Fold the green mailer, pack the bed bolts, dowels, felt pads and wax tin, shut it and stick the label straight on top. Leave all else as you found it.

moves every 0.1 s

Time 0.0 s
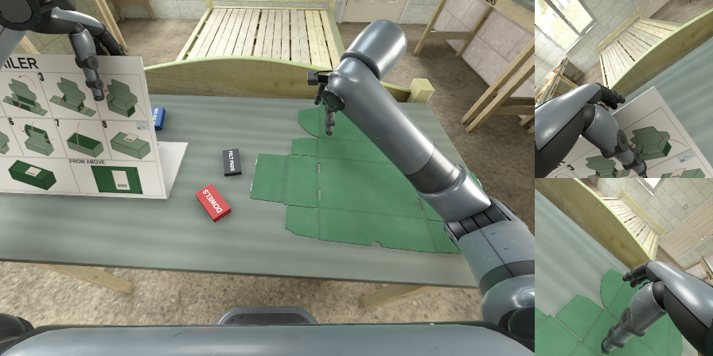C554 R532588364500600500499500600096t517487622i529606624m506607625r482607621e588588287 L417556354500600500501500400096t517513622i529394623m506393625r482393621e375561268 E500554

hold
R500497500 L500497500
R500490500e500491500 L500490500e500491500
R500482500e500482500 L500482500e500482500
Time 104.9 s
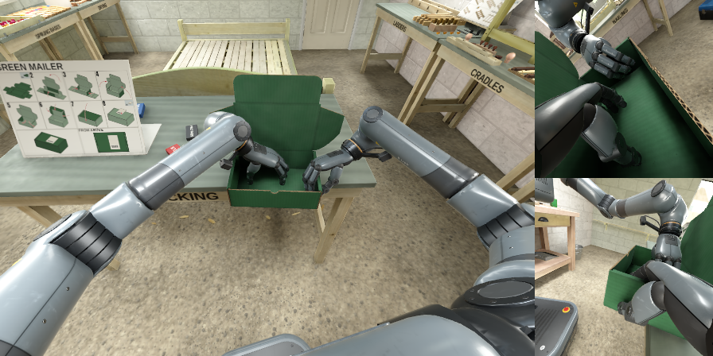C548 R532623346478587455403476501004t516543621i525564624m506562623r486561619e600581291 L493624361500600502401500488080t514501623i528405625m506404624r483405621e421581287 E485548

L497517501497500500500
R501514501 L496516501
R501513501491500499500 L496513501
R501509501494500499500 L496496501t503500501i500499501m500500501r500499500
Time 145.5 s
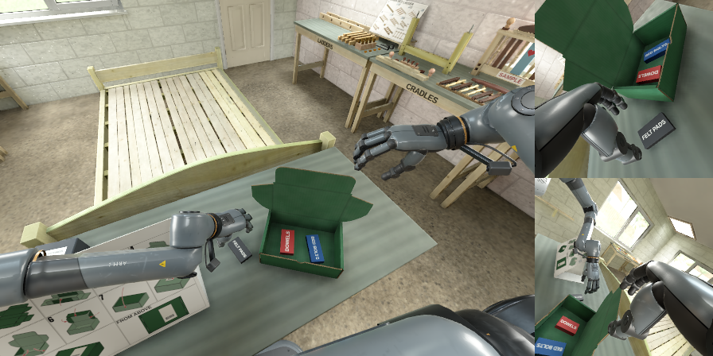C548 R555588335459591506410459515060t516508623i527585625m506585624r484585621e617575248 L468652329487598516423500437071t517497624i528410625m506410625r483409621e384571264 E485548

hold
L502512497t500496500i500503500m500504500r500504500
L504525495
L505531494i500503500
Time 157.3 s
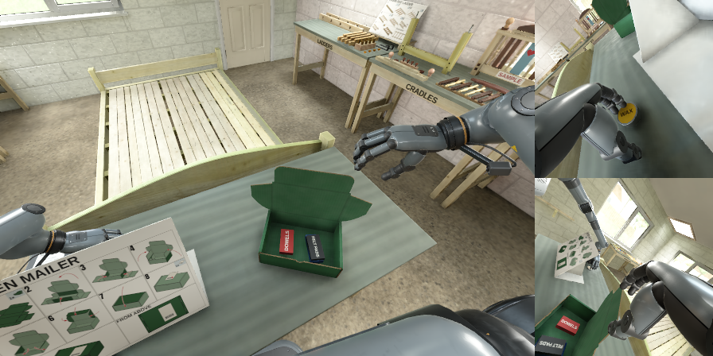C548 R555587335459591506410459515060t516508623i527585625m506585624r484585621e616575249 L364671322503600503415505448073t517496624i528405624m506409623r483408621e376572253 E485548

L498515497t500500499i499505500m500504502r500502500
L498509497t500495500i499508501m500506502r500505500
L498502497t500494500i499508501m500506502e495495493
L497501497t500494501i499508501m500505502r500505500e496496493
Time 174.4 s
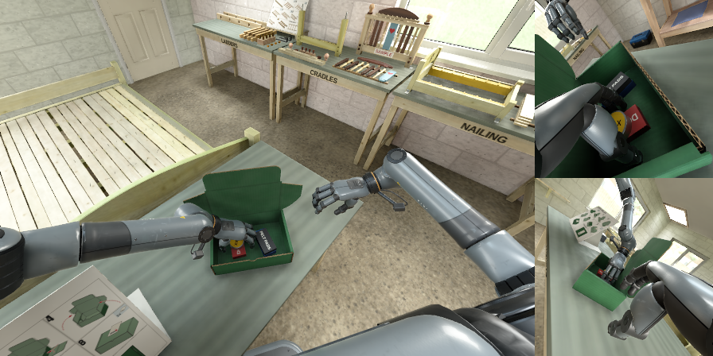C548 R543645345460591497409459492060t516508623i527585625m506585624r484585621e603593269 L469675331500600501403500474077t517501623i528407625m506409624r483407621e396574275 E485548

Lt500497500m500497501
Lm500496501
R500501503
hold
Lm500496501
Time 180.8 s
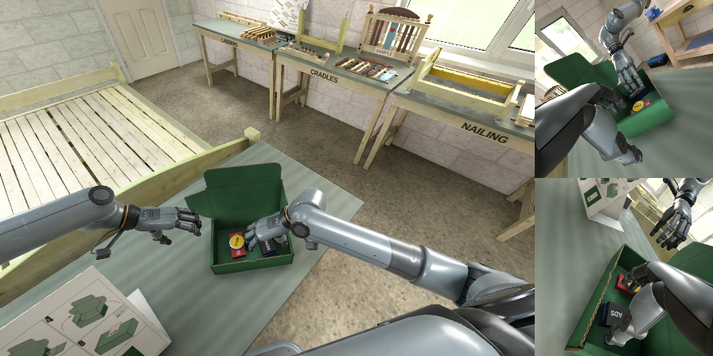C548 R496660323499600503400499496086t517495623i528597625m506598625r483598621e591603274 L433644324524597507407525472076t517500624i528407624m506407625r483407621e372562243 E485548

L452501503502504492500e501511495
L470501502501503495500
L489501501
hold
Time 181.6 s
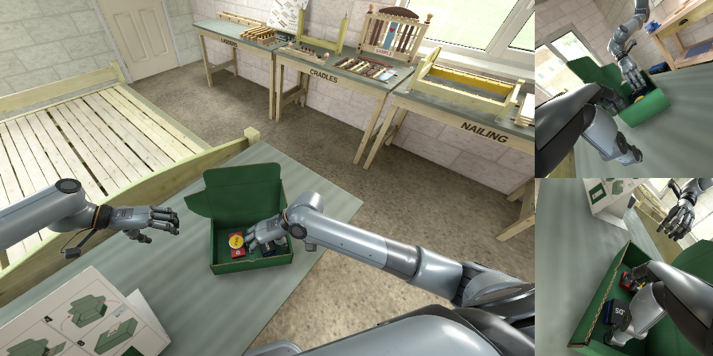C548 R496664323500600503400500493086t517495623i528597625m506598625r483598621e590604274 L417644325533594508409534477076t517500624i528407624m506407625r483407621e372565243 E485548

R499499499
R500499499
hold
hold
hold
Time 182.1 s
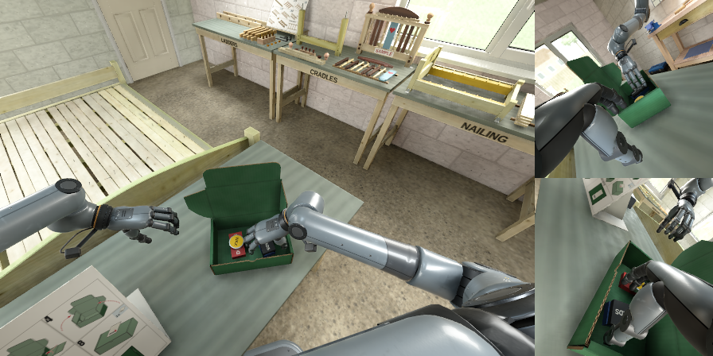C548 R495664323500600503400500493086t517495623i528597625m506598625r483598621e590604274 L417644325533594508409534477076t517500624i528407624m506407625r483407621e372565243 E485548

R500511500 L496501522502501495500t500495500i499507500m500505500r501506500
R500522500 L493502541503501491500
R500527501 L496503532502501493500t500495500i499506500m500505500r501505500
R500526501 L499502512t500496500m500505500r500503500
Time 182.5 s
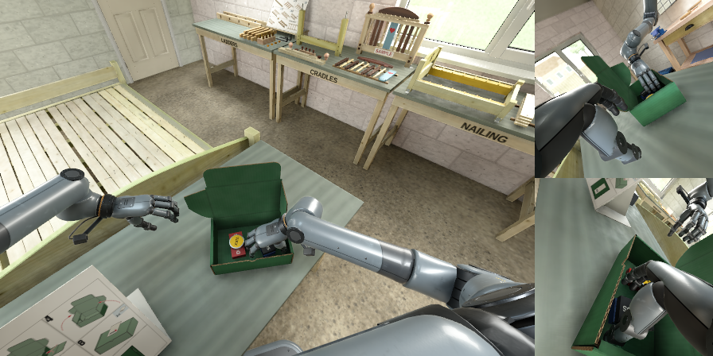C548 R496671323500600503400500494086t517495623i528597625m506598625r483598621e589605273 L415645336542590510412543480066t517495624i527414624m506411625r484413621e378573252 E485548

R500518499 Li500503500m500501500
R500510498 Lt500491500i500506500m500502500
R501507498 Lt500499500i500501500
Li500498500
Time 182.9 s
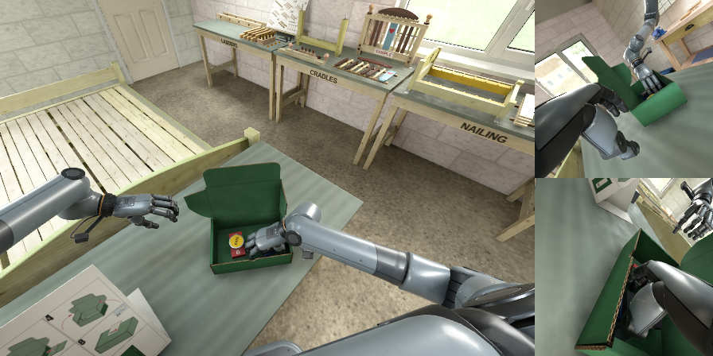C548 R495676324499600504400499494086t517495623i528597625m506597624r483598621e587606274 L415644337542590511412543480057t517489624i527418624m506414625r484414621e377573253 E485548

Rm500501501
Rm500502501 Lt500501500
Rt500501501 L500500504
R501508499 L498502523504500500500
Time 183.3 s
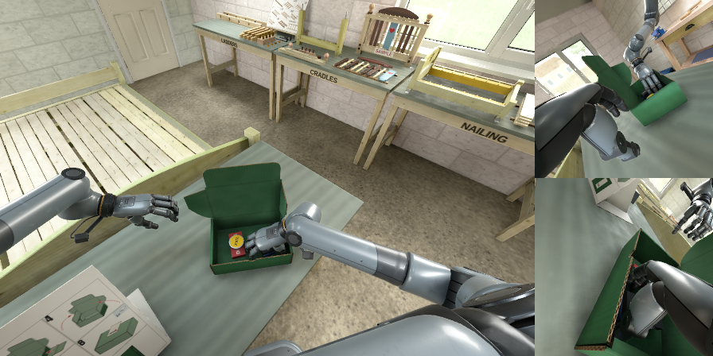C548 R495676323499600504400499494086t517495623i528597625m506597624r483598621e588606274 L415645337541590511412543480060t517491624i527415624m506415625r484414621e378573253 E485548

R501509499 L499504541507500500500
R501510499i500501499m500503501 L517506538507500501500
R502510499m500504501 L534507522507501501500
Rt500502500 L530506490505501501500e491501485
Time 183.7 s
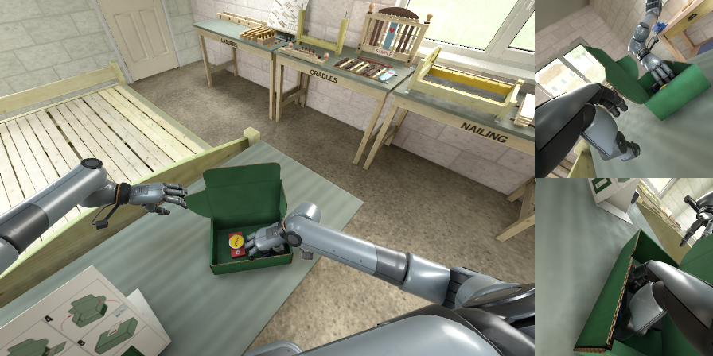C548 R495676323498600504400499494086t517494624i528598624m506596624r483598621e587606273 L421646350541589519412544485060t517491624i527415624m506415625r484414621e386578262 E485548

Ri500501500m500505501 L520504463e475492466
Rt500502500i500500501m500505501 L518501457496501501500
L525497465492503502500
Rt501503500m500506501 L532493476491503503500
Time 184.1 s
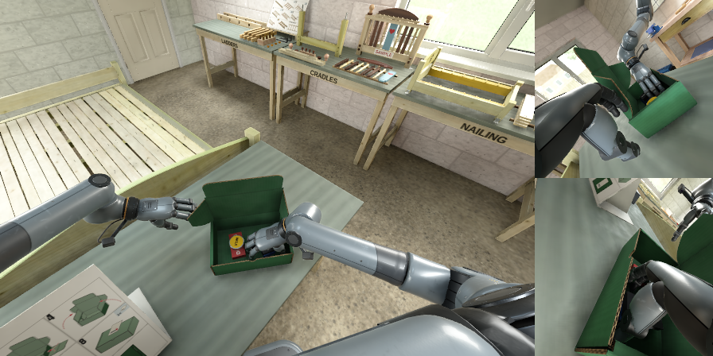C548 R495676324498600505400499493087t516494623i528598625m506596624r483598621e588606274 L431647336539591515410541485059t517491624i527417624m506415625r484414621e378574252 E485548

L536491481491500503500i500497501
Rt502504501 L535494481494495503500
Ri500499500m500506501 L534498484497492504500i500499500e493483496
L533500504498491504500i500501500m500497500e501487511
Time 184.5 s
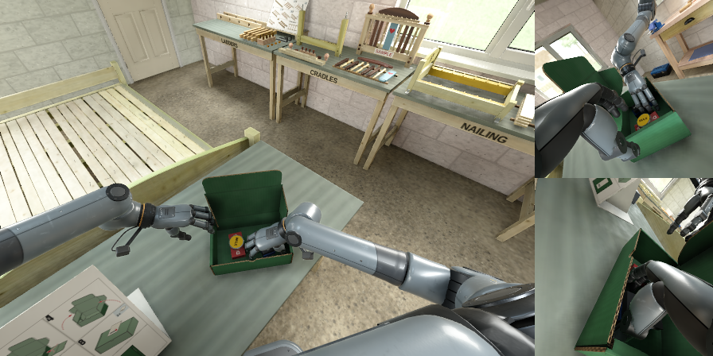C548 R495676324499600505400499493086t516495623i528598625m506597624r483598621e588606274 L445645327533594509409535476060t517491624i527414625m506416625r484417621e374567250 E485548

Rm500507501 L530499527499492504500m500499500e511493528
L525502536499493504500r500497500
Rt502504501m500507501 L517505533498492504500r500496500
L508504520499495503500
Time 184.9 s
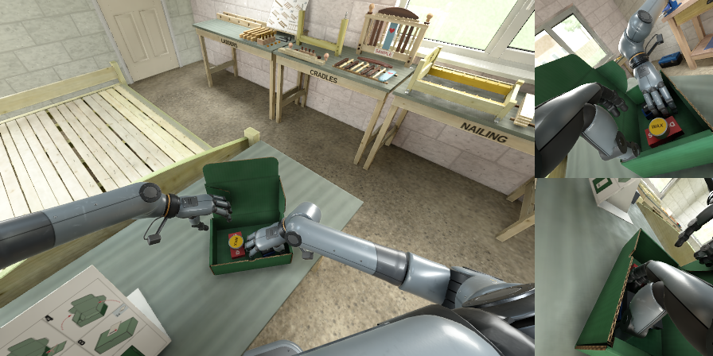C548 R495676323499600504400499493086t517496624i528598625m506598624r483598621e587606274 L455645336528596511411530466060t517491624i527415625m506415625r484416621e379565261 E485548

L501501505500498502500
L499498483499498502500
L499495467499496503500e488466491
Rt501502501 L499495467499496503500r500499501e491462494
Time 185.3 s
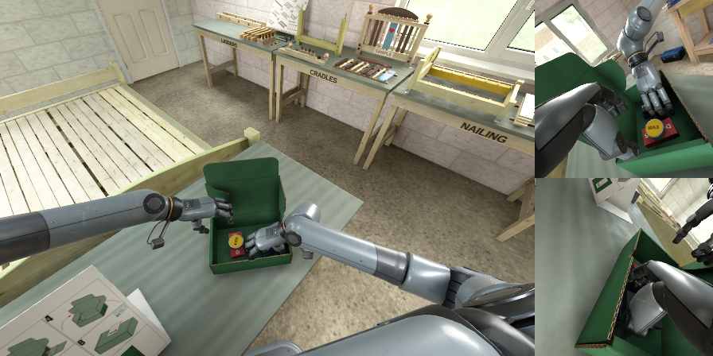C548 R495676324499600505400499493085t517496624i528598625m506598625r483598621e587606274 L456645332523597511412525460060t517491624i527415625m506415625r484414621e377557260 E485548

L500497475498498502500
Rt501502500 L500498480498499502500
L501498480498499502500
Rt501501500m500507501 L500498486499498502500r500501499
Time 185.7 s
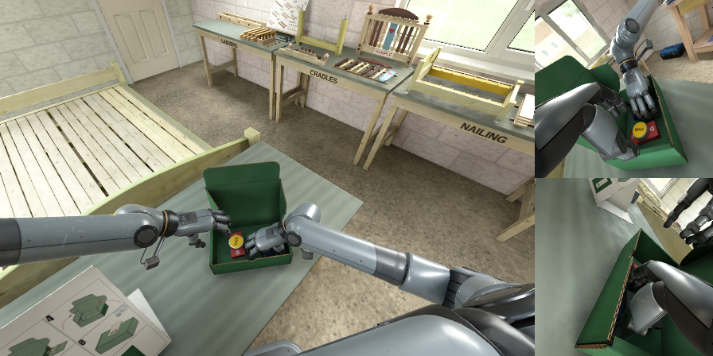C548 R495676324499600505400499494085t517496624i528598625m506598625r483598621e587606274 L456643321519598510413522457060t517491624i527415625m506415625r484413622e378544262 E485548

L499500494499499501500
hold
Lr500501500
hold
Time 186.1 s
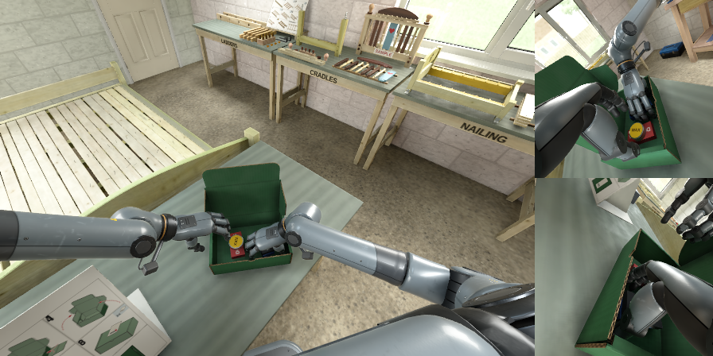C548 R495676324498600505400499493085t517496624i528598625m506598625r483598621e587606274 L456643320519598510413521456060t517491624i527415625m506415625r484414621e380537265 E485548

Rm500507500
hold
Rt501501500 L499502503
L499502503
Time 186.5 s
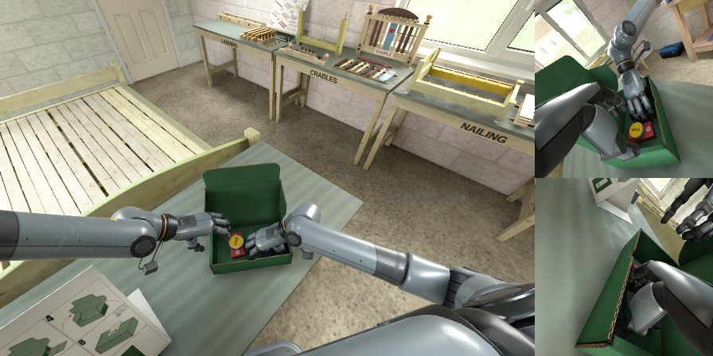C548 R495676324498600505400499494085t517496624i528598625m506598625r483598621e587607274 L456643320518598510413521456060t517491624i527415625m506415625r484415621e380538265 E485548

Rm500507500
hold
Rt501501500
R501508498m500507500 L497499499499499499500
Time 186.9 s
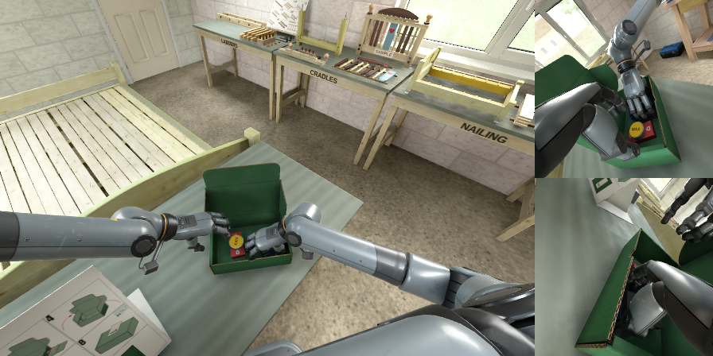C548 R495676324499600505400499494085t517496623i528598625m506598625r483598621e587606274 L456643320519598509413521456060t517491624i527415625m506415625r484415621e380538265 E485548

R501502498 L482491490496495497500
R501493498 L465483482492490495500
R499480498t500499500 L456480486490489494500
R499468499m500497500e506495502 L458480495488490492500
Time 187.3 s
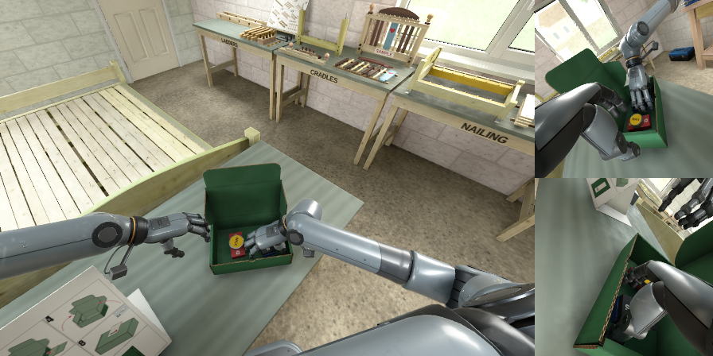C548 R496670323500600504400500494088t518496623i528598625m506605625r483598621e589605274 L442636314525597501421521442060t517491624i527415625m506414625r484415621e370545243 E485548

R502460500t499499500m500494500 L463481507487492490500
R504455499499501502500 L467482517487492489500
R506454496496504506500m500497500 L469485524488492488500
R508456491494508509500 L472488528489492487500
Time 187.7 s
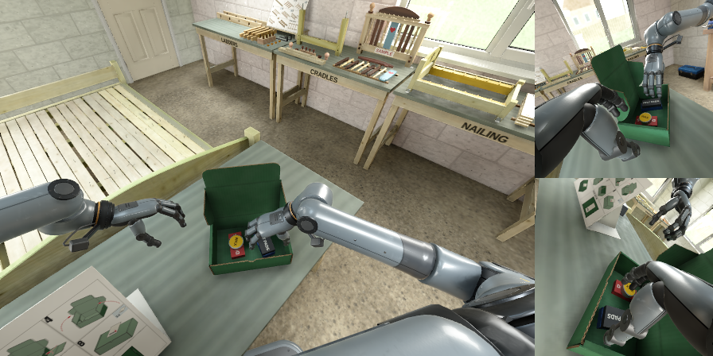C548 R497651321494600501400494498086t517495623i528598625m506599625r483598621e594601273 L428628320542590488433522429060t517491624i527415625m506414625r484415621e368548236 E485548

R509459488493509510500 L477490533491492486500e504525514
R510466488494509510500 L480493538493491486500e506535515
R507482493496505507500 L482496541493490485500e509539515
R502495498 L485497539494491487500e512538517
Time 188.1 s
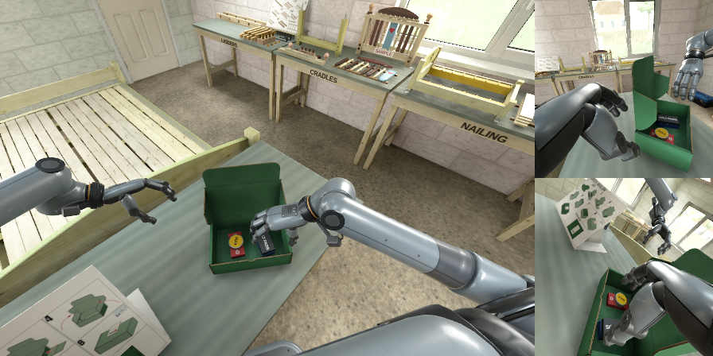C548 R500639317482598495402483508086t517495623i528598625m506598625r483598621e602596266 L421624335560578485446527420060t517491624i527415625m506414625r484415621e371561244 E485548

L491499524497495492500
hold
hold
L500500498
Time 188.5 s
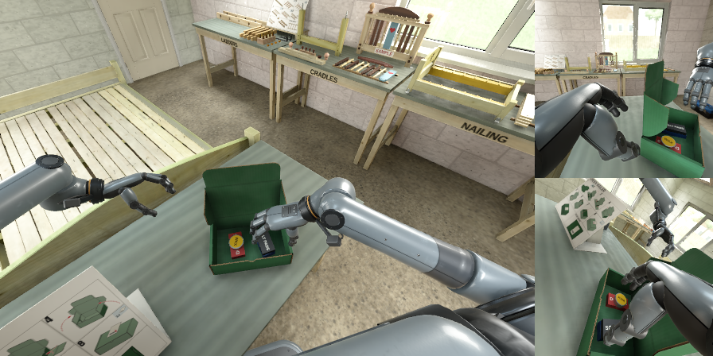C548 R500639317482598495402483508086t517495623i528598625m506598625r483598621e602596265 L419624340567573486452528417060t517491624i527415625m506414625r484415621e373567246 E485548

hold
hold
hold
R500501501500501500500
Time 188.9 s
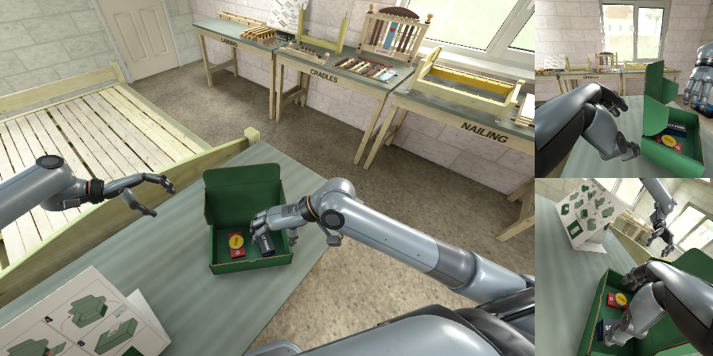C548 R500639317482598495402483508086t517495623i528598625m506598625r483598621e602596265 L419624340566573486452528417060t517491624i527415625m506414625r484415621e373567246 E485548

hold
hold
R501500500
hold
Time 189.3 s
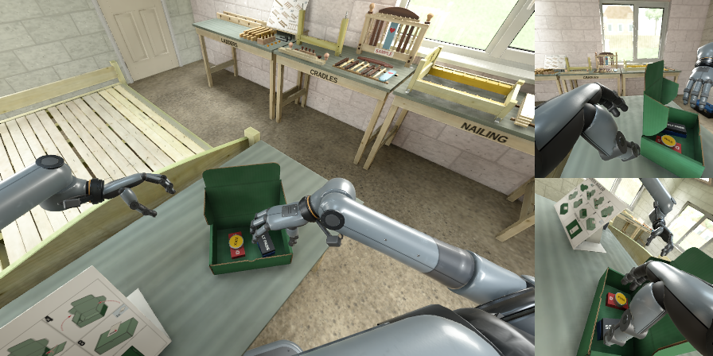C548 R500639317482598495402483509086t517495623i528598625m506598625r483598621e602596265 L419624340566574486452528417060t517491624i527415625m506414625r484415621e373567246 E485548

hold
B500500494
B500500479
L501500500 B500500460
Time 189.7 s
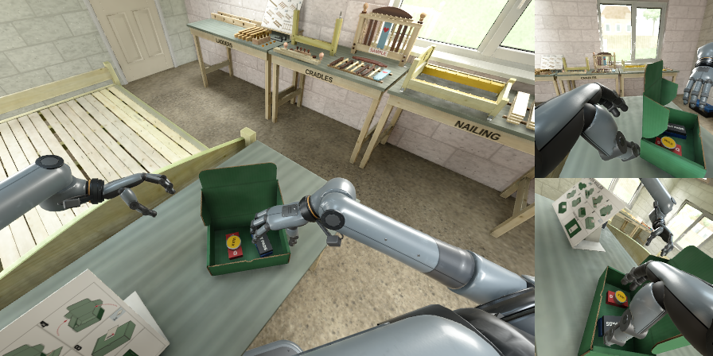C548 R500639317482598495402483509086t517495623i528598625m506598625r483598621e602596267 L419624340567573486452528417060t517491624i527415625m506415625r484415621e373567244 E485548

B500500449
B500500451
R502500500 L502499501 B500500465
L499500499 B500500485
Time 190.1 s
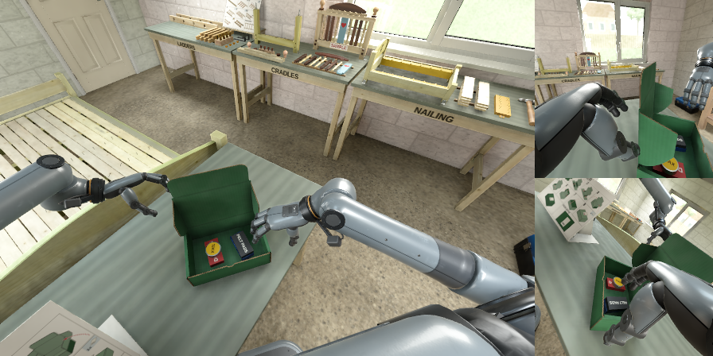C548 R500639317482598495402482509086t517495623i528598625m506598625r483598621e601596265 L419624340566574486451528417060t517491624i527415625m506414625r484415621e372567245 E485548

R497499499
hold
L498500500
R501501500
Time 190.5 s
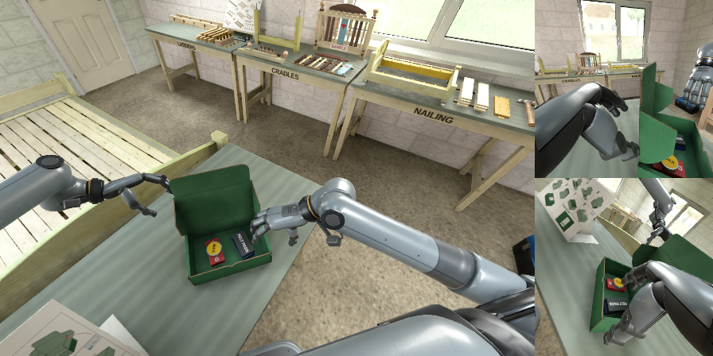C548 R500639317482598495402483509086t517495623i528598625m506598625r483598621e602596265 L419624340566573486452528417060t517491624i527415625m506414625r484415621e374567246 E485548

hold
hold
hold
hold
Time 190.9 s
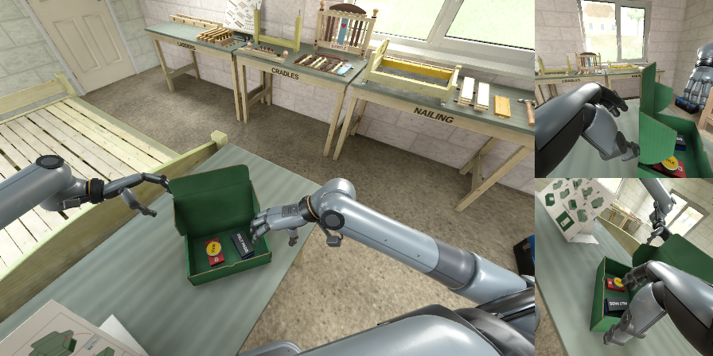C548 R500639317482598495402483509086t517495623i528598625m506598625r483598621e602596265 L419624340566574486452528417060t517491624i527415625m506414625r484415621e373567246 E485548

R509492518494503503500t500506500i500495500m500495500r501494500
R518485536487505505500t500512500i499490500m500489500r501489500
R518481541484506505500t500511500i499489500m500488500r501489500
R513481538483506505500t500504500i500499500m500499500r500496500
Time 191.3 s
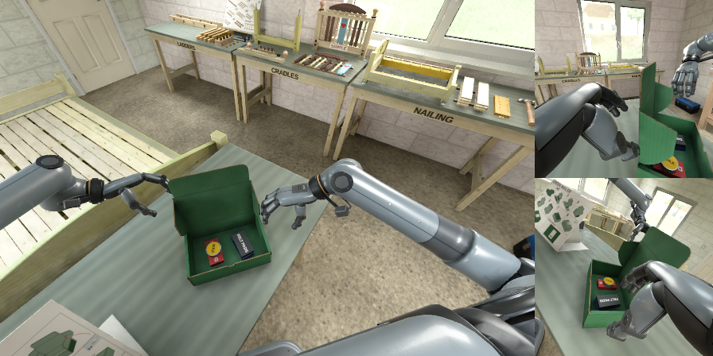C548 R505633330475594479404479520064t517506624i527587625m506587625r484587621e601594271 L419624340566574486452528417060t517491624i527415625m506414625r484415621e373567246 E485548

R505482537483505505500t500514500i500493500m500497500r500497500
R499484540483505506500t500501500i500501500m500499500 L500500499
R489489545485505508500t500508500i500495500m500495500 L505501499e500503497
R481493548486504509500t500496500i500500499m500498500 L511503499e501509496
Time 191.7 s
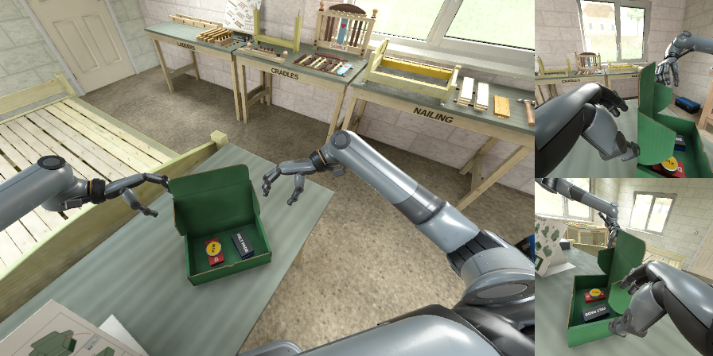C548 R503627348463583459408475532055t517513624i527585625m506585625r484585621e592595285 L420624340566574486452528417060t517491624i527415625m506414625r484415621e373567246 E485548

R473497544488504508500i500499500 L515504499
R467499535490504507500 L515504499
R459504515494503505500 L515504498
R455508495 L515503498
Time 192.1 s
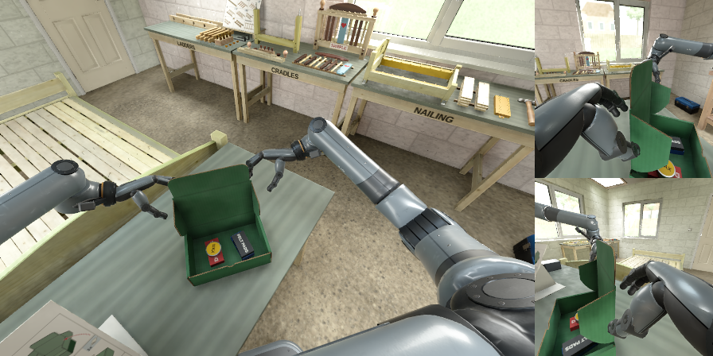C548 R489626359455574450412472538059t517509624i527585625m506585625r484585621e575597298 L426626340566574486452528417060t517491624i527415625m506414625r484415621e374570245 E485548

R463506485500501500500 L520501498
R475502483501501500500 L524500498501500501500
R490501484504501500500 L519499495504500502500
R500501484508500500500 L511500489507500504500
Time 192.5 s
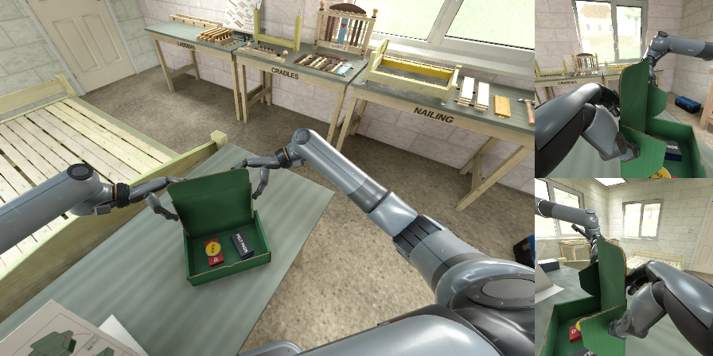C548 R478628352454575453412471538060t516508624i527585625m506585625r484585621e573600296 L434627338565576489451530418062t516493624i527415625m506414625r484415621e374570244 E485548

R505502481513499500500 L507501483510500507500
R505504478516499501500 L507503479513500509500e491488479
R505506478517500501500 L508505478514500509500e492487479
R505507479517501500500 L508507478513500510500t501499500
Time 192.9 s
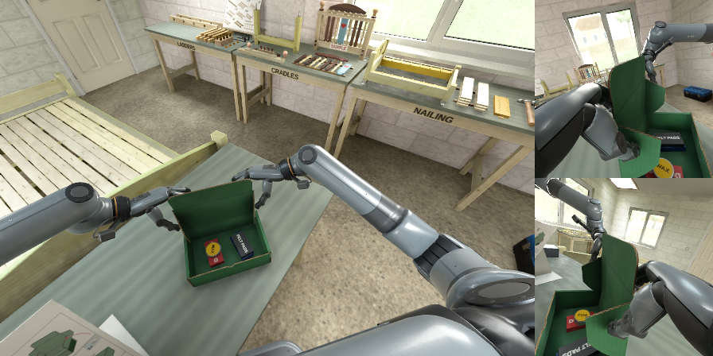C548 R480630344454584472412462530060t517508624i527585625m506585625r484585621e581603287 L437629331554584504446538425061t517492624i527414625m506414625r484415621e370566236 E485548

R505509480516501499500 L508509480513499510500i500499500r500501500
R505511481515501499500 L508511481513499510500t500495500i500502500m500502500r500504500
R504512482514501500500 L507512483511499508500t500493500i500504500
R504513483512501500500 L507513484509500506500t499494500
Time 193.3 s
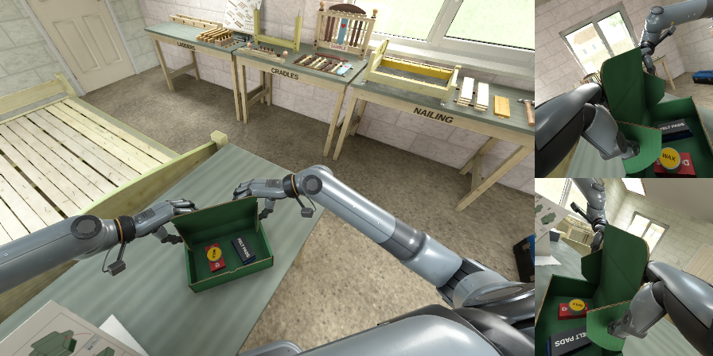C548 R482634337454588490412457523060t517508624i527585625m506585625r484585621e588605276 L440633324543588519443543430058t517489624i527414625m506416625r484418621e368561229 E485548

R504515484510500500500 L506514485508500506500m500502500r500503500
R503516486509499500500t500501499i500499499 L505516486507500505500t499499500
R504517488507498500500 L504517488506502504500t499500500i500502500r500502500
R504517489504496501500 L503518489504504502500t499501500
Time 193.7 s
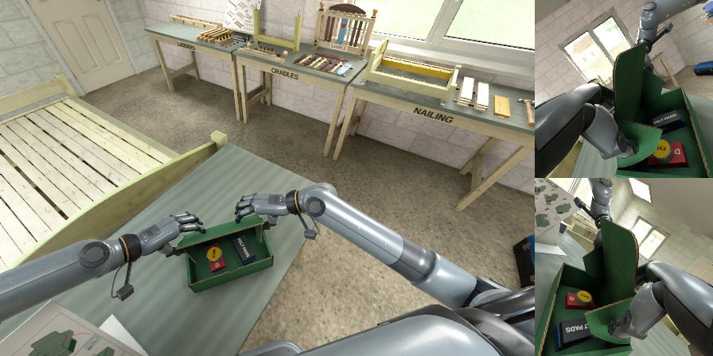C548 R484641331454589502412454515060t517509623i527586624m506585625r484585621e591606268 L442640317537589528438546437055t517488624i527415625m506418625r485421621e368562226 E485548

R504517491503495501500 L501518491503505501500i500501500
R504517492502495501500 L500519492502505501500t500501500m500499500
R504517492502493501500t500500501 L500518492502507501500t500501500i500501500
R503516493502492501500i500498501 L501516492502508500500t501501500i500501500
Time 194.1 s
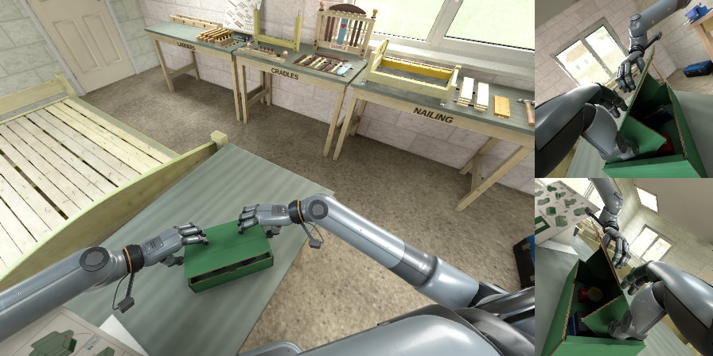C548 R486648327452588501412452505061t517508623i527586624m506585625r484585621e592606266 L443647313539588528432548445057t516489624i527414625m506417625r485421621e371574219 E485548

R501510496501495501500 L500510495
L500504498
L500501500500500500500e499498502
Ri500498500 L500500500
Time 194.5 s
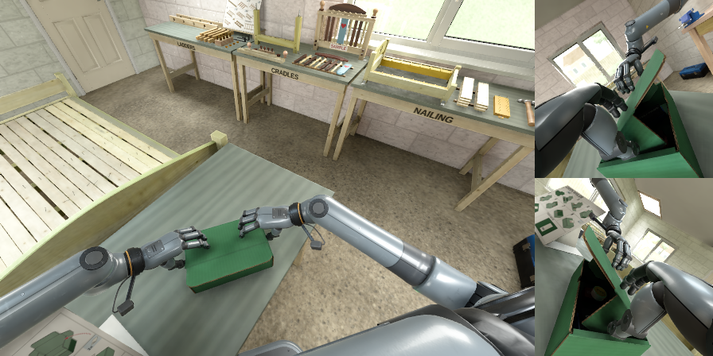C548 R486650326451587500413451502061t517508624i527585625m506585625r484585621e591606266 L443649312540587528431549447058t517490624i527414625m506417625r485421621e372577218 E485548

hold
Ri500498500e503497504
Re510487513
Rt500502500e515478522
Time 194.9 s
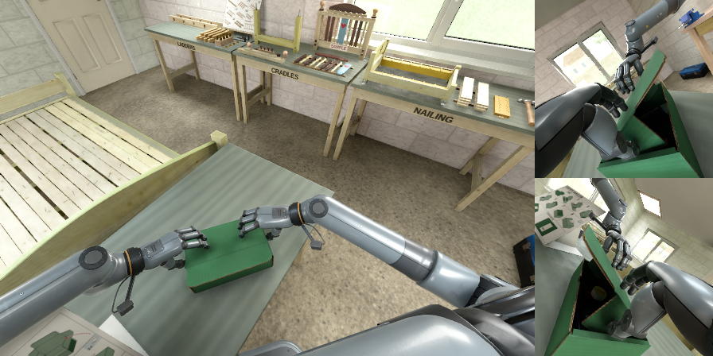C548 R486650326451587500413451502061t517508624i527585625m506585625r484585621e593604268 L443649312540587528431549447058t517490624i527414625m506417625r485421621e372577218 E485548

Re515473526
R500501500e513472526
Re509473525
R501501500e506478520
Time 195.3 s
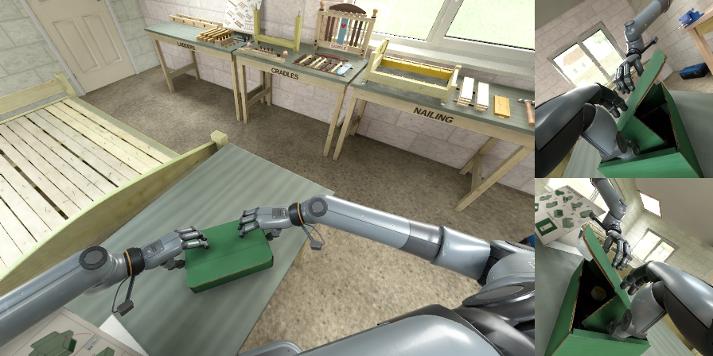C548 R486650326451587500413451503060t516508624i527585625m506585625r484585621e599592279 L443649312540587528431548447058t517490624i527415625m506417625r485421621e372577218 E485548

Re503488511
Rt501502500i500497500
Rt501501500
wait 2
L486492502500505503500
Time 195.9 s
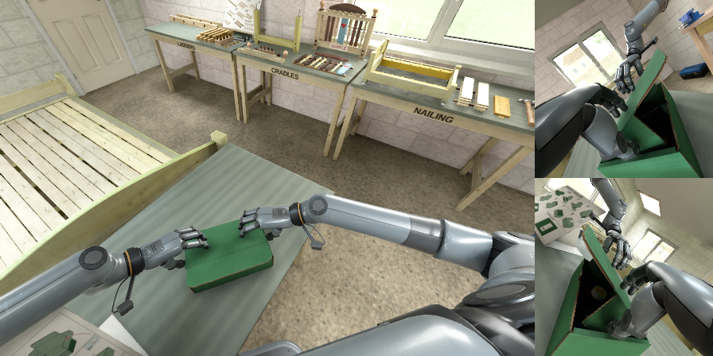C548 R486650326451587500413451503060t517509624i527585625m506585625r484585621e600589282 L443649312540587528431548447058t517490624i527415625m506417625r485421621e372577218 E485548

L472485507499510505500
L471485523498514505500t500502500m500498500r499494500
L479491540498517503500e507513542
L492495551499518502500e515520557
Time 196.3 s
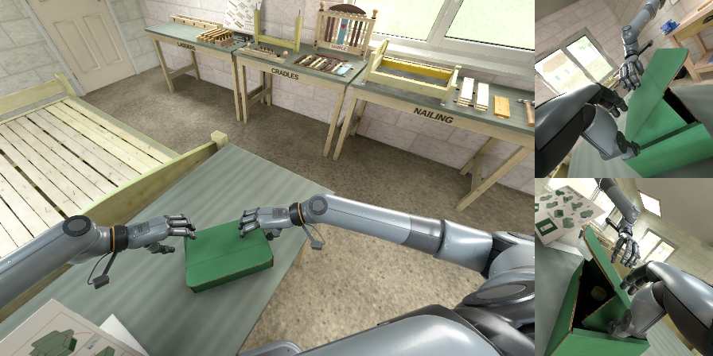C548 R486650326451587500413451503060t517508624i527585625m506585625r484585621e600589282 L432643322539590519419543461059t517491624i527415625m506415625r484417621e373578227 E485548

R500501501t500501500i500497500 L506498552500518501500e522520563
Rt500501499 L522501546500517501500e528517562
L535504537500515501500e531512556
R500500500 L543506526500512501500e530509545
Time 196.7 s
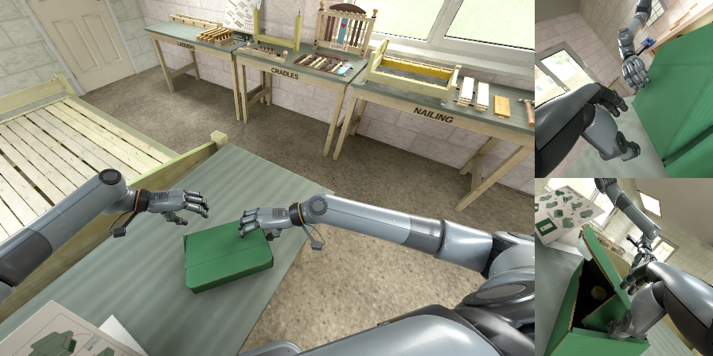C548 R486650326451587500413451503060t517509623i527585625m506585625r484585621e600589282 L440643340542590508411543482060t517491624i527415625m506415625r484415621e384585252 E485548

Rt499500500 L548507518500509500500e529508535
Ri500496499 L550507515500508500500e531507531
L547506513500508500500e532505529
L530504508e520502519
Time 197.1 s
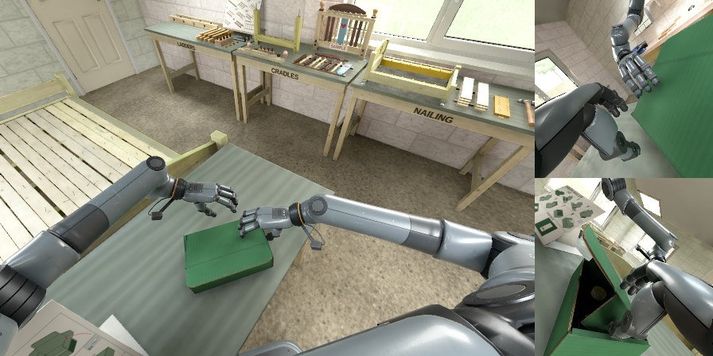C548 R486650326451587500413451503060t517508623i527584624m506585625r484585621e599589282 L461647347543590502410543495060t517491624i527415625m506415625r484415621e398588267 E485548

L511502503e507501506
Ri500497501 L500500500501500500500
hold
hold
